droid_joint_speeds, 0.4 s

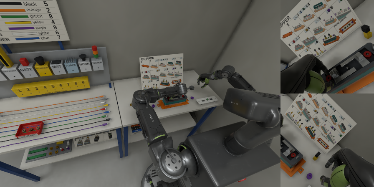R joints 63 63 -43 107 68 -82 26, 511 -317 178, -1 1 -100, 99 16 -1, 13, tips 15 27 124, 15 66 125, 7 44 74, -10 40 66, -21 39 59. L joints 91 6 -97 89 54 -80 89, 521 -69 85, 0 0 -100, -100 -1 0, 7, tips 17 -32 124, 16 -63 125, 7 -45 65, -10 -42 57, -22 -41 52. Torso joints 353. Base. Camera -38 390 815, 65 -24 -72, -28 -96 7

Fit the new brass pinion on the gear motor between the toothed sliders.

[0.00, 0.00, 0.00, 0.00, 0.00, 0.00, 0.00, 0.86, 0.000, 0.000, 0.000, 0.000, 0.000, 0.000, 0.000, 0.000, 0.000, 0.000, 0.000, 0.000, 0.000, 0.000, 0.000, 0.06, 0.01, 0.06, 0.02, 0.06, -0.05, -0.04, 0.88, -0.002, 0.006, 0.000, 0.000, -0.002, 0.000, 0.000, 0.000, 0.015, 0.000, 0.003, 0.011, 0.001, 0.003, 0.011, 0.000, 0.000, 0.000, 0.000]
